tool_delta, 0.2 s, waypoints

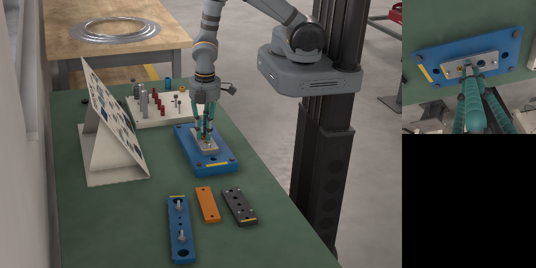R 16 811 1463, 0 100 0, -72 0 69, 20. Base. Camera 879, 0 48 88, 100 -1 0

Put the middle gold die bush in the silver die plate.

R500500500500500500514
